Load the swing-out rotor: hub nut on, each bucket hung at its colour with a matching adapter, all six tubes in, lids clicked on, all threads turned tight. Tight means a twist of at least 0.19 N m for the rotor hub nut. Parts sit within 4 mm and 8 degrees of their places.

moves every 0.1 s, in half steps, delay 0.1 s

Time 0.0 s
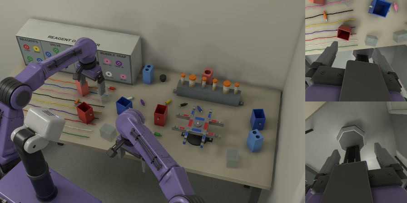C547 R478800463500600500582500443094e519755390 L432800558500600500582500443094e381738492

hold
R500496500 L500496500
R500488500e500488500 L500488500e500488500
R500474500e500474500 L500474500e500472500
R500458500e500456500 L500458500e500456500
R500442500e498446499 L498442499e500446500
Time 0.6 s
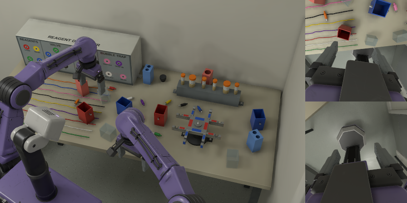C547 R478797463500600500582500443094e519752390 L432798558500600500582500443094e381735492

R500432500e496438499 L498432499e500442500
R500430500e496438499 L500430500e498442499
R498434499e498440499 L500434500e500442500
R498438499e500442500 L500438500e500442500
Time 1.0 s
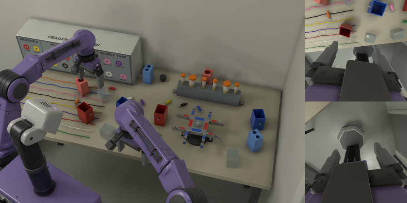C547 R478789463500600500582500443094e518745390 L432789558500600500582500443094e381729492

R500444500e500442500 L500444500e500442500
R500444500e500442500 L500444500e500442500
R500444500e500442500 L500444500e500442500
R500442500e500442500 L500442500e500442500
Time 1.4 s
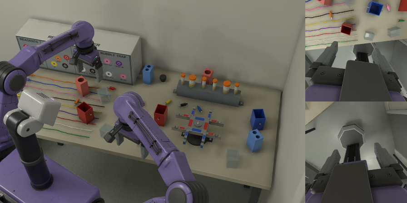C547 R478778463500600500582500443094e518733390 L432779558500600500582500443094e381718492

R500444500e500442500 L500442500e500442500
R500442500e500442500 L500442500e500442500
R500444500e500442500 L500442500e500442500
R500442500e500442500 L500444500e500442500
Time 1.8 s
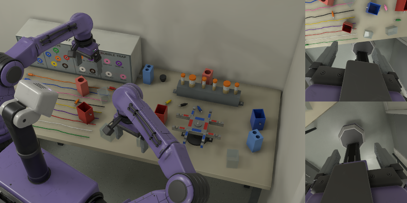C547 R478771463500600500582500443094e518727390 L432771558500600500582500443094e381711492

R500444500e500442500 L500444500e500442500
R500448500e503444500 L500448500e500442500
R500458500e506452502 L500458500e500446500
R500472500e506468502 L500472500e500462500
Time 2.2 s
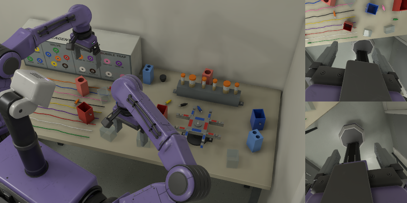C547 R478762463500600500582500443094e518718390 L432763558500600500582500443094e381702492

hold
hold
R500498500 L500498500
hold
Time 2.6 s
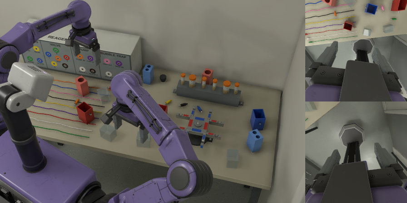C547 R478759463500600500582500443094e519714390 L432759558500600500582500443094e381697492

hold
R498474499
R498448499
R500414500
R498390499e469468501
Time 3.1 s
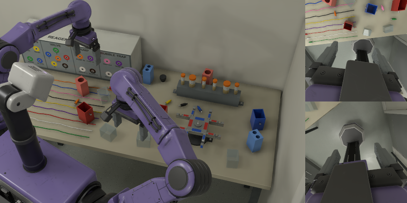C547 R478754463500600500582500443094e518713390 L432759558500600500582500443094e381697492

R498374499e467468507
R498368499e460464509
R500368500e448456508
R500370500e438450508
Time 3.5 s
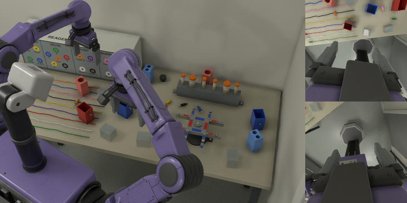C547 R478736463500600500582500443094e513707390 L432759558500600500582500443094e381697492

R498386499e438454505
R498406499e445462506
R500440500
R502468501
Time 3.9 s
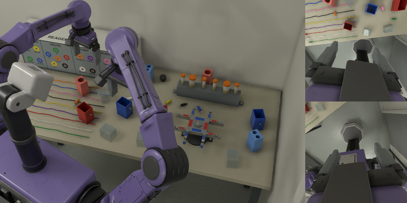C547 R478717463500600500582500443094e502700392 L432759558500600500582500443094e381697492

hold
hold
hold
hold
B499500499
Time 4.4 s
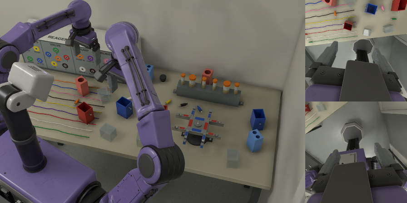C547 R478716463500600500582500443094e501699392 L432759558500600500582500443094e381697492

B493500489
B482500472
R499498492 B472501454
L500492487 B466502444
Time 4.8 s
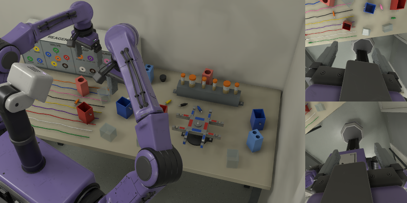C547 R478716460500600499580500440094e499699386 L435760556500600499580499440094e382697490

B466502444
B472501457
L499504507 B483500476
B497500490
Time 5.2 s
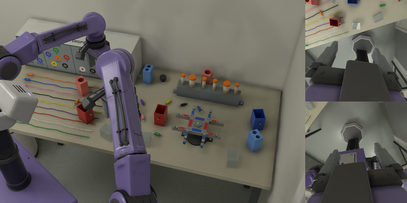C547 R475715432500600501570500428094e483699359 L448758534500600501569500428094e386697481

R504504518 L501508516 B511500488
B524500476
R510502503 L509502502 B535499461
B545498448
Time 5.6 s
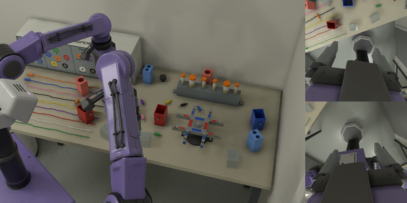C547 R478716434501600500567499426094e485699359 L455759537501600500567499426094e391697484

L510502497 B553497438
R506502499 B560496432
L504502501 B565496428
B567496425
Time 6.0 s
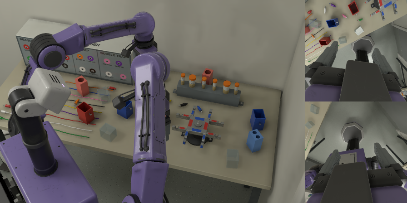C547 R503716431500600500551500414094e496699356 L502759537500600500550500414094e433697499

B567496424
L502498494 B565496426
B561496431
B554497439
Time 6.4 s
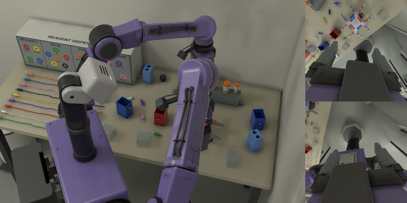C547 R527716425500600500533500406094e504699353 L546759528500600500533500406094e465697505

R496498499 L496498499 B545497449
B535498461
L490496503 B524499474
B512499489
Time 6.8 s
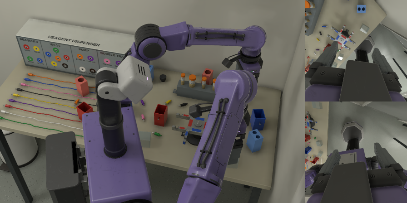C547 R547716414500600500517500401094e511699348 L582760514499600500517500401094e500697504

R492498504 L489496504
hold
R493498502
L500500500
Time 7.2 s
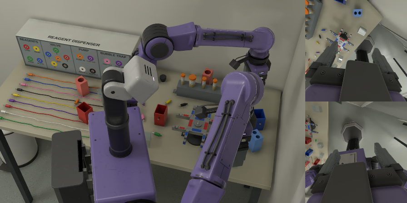C547 R547716414500600500516500401094e512699348 L584759513500600500516500401094e501697504

hold
hold
hold
hold
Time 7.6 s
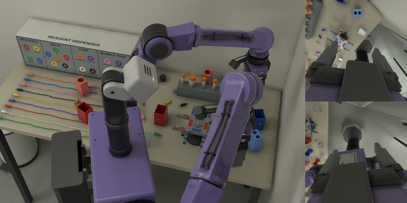C547 R547716414500600500516500401094e512699348 L584759513500600500516500401094e500697504

B500500500
L499502502
L501506506499504502500
L497514513498508503500e504506528
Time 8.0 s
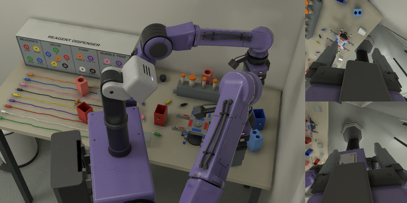C547 R547716414500600500516500401094e512699348 L584759513500600500516500401094e500697504

L496520522494512505500e507510546
L494528531492516507500e507516563
L492534539489518507500e508522577
L492540549489522507500e506532590
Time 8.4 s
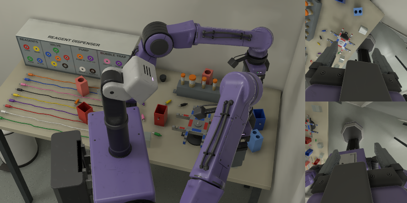C547 R547716414500600500516500401094e512699348 L583762516498600497511498401094e501698509

L492546559488524506500e503540604
L491552571488526503500e499552613
L489556583487526500500e493562621
L487560596487524497500e485576625
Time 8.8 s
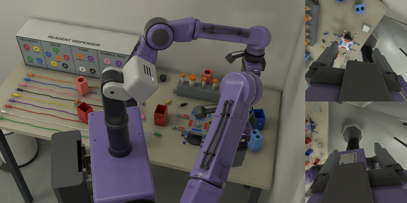C547 R547716414500600500516500401094e512699348 L582768524493599492498492400094e502704524

L482564608486522495500e475588627
L477570621489520491500e465598627
L470574636490516490500e451610622
L459580651493510487500e440616613
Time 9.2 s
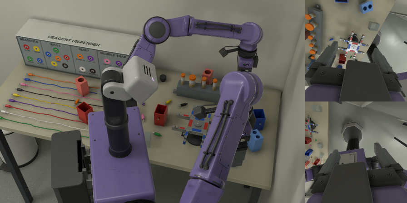C547 R547716414500600500516500401094e512699348 L580778539494599485485485402094e499716544

L447584664495504486500e426624602
L431588671500498487500e414624588
L413592678504492488500e405622573
L393594680507486491500e395618558
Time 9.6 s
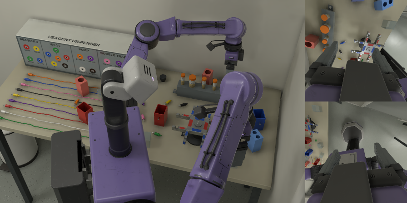C547 R547716414500600500516500401094e512699348 L573790563500598482480482404094e490735561

L373594680511482493500e390614544
L357592672512478497500e387606529
L341588663513476500500
L333582647515474504500
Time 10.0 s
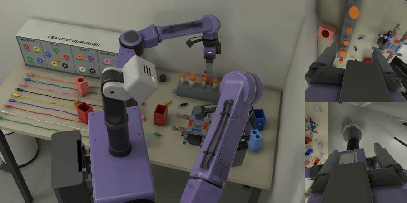C547 R547716414500600500516500401094e512699348 L555805591506599486487487402094e473752569

L330574629512474507500e400576496
L336566608513476510500e409560487
L345556590511478511500
L361544572511480511500
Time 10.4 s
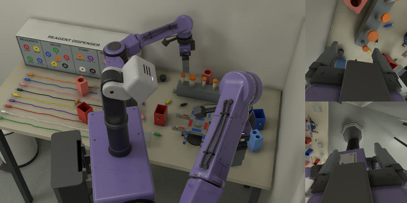C547 R547716414500600500516500401094e512699348 L530817613506600493500493400094e457765569

L386532553508484509500
L415522535507488508500
L446514521
hold
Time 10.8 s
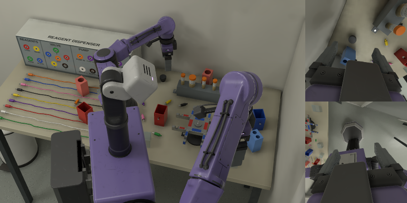C547 R547716414500600500516500401094e512699348 L510823623501600499510499401094e448771566

L489502504502498501500
hold
hold
L501524498
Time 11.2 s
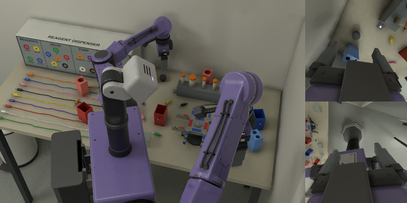C547 R547716414500600500516500401094e512699348 L507824624500600500512500401094e446772566

L503550500
L503578500
L503590502
L502596501
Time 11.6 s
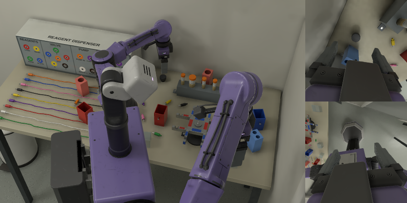C547 R547716414500600500516500401094e512699348 L507830624500600500512500401094e447772566

L502596501
L500588500
L500576500
L500552500
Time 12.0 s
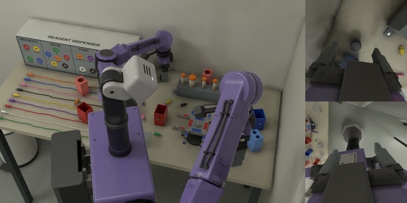C547 R547716414500600500516500401094e512699348 L508845624500600500512500401094e449771567

hold
hold
hold
hold
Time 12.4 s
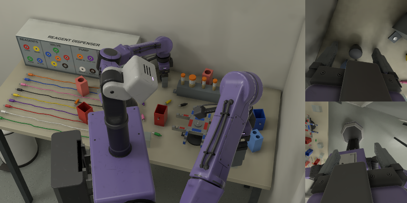C547 R547716414500600500516500401094e512699348 L508851624500600500512500401094e451771567

L500500500500500500460
L500500500500500500460
L500500500500500500460
L500500500500500500463
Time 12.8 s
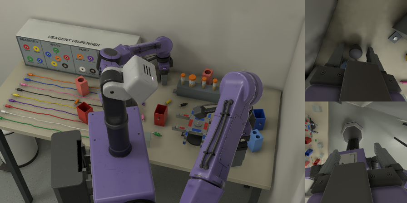C547 R547716414500600500516500401094e512699348 L507851624500600500512500401054e451771567

hold
hold
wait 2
L500472500
L500442500
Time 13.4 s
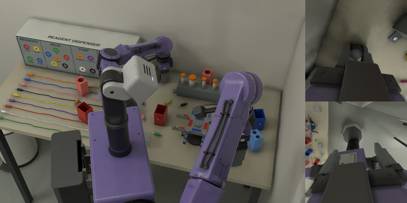C547 R547716414500600500516500401094e512699348 L508851624500600500512500401032e451771567

L500406500
L498382499
L498368499
L498364496
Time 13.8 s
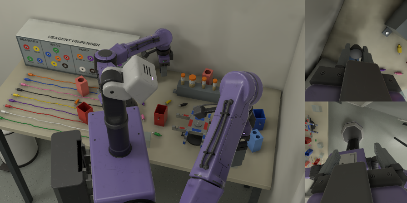C547 R547716414500600500516500401094e512699348 L508837624501600500512500401032e448771566

L507372478
L517388455
L531420420
L540452392
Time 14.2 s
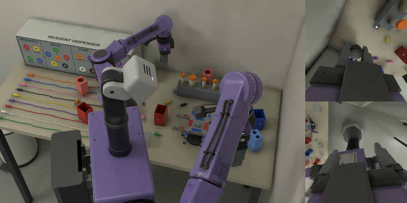C547 R547716414500600500516500401094e512699348 L509818620501600500512500401032e446771566

L549478371
L554492362499500502500
L555496358e492502497
L555498358
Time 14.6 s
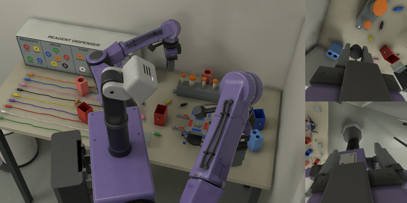C547 R547716414500600500516500401094e512699348 L517814599500600501512501401032e442771564

L556498356
L554500355
L554500355
L554498355
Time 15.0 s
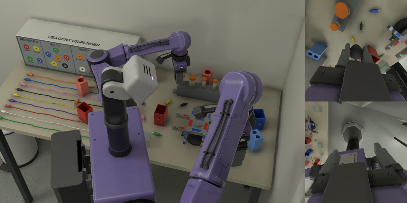C547 R547716414500600500516500401094e512699348 L525814581500600501512501401032e443770565

L554498355
L554498355
L554500355
L554502355
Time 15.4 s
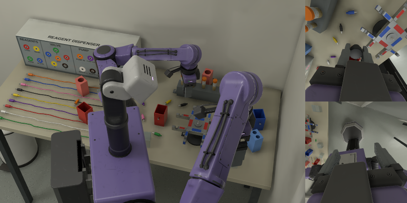C547 R547716414500600500516500401094e512699348 L533813559500600501512501401032e449767567

L552508361
L548520370
L536540401
L522556436
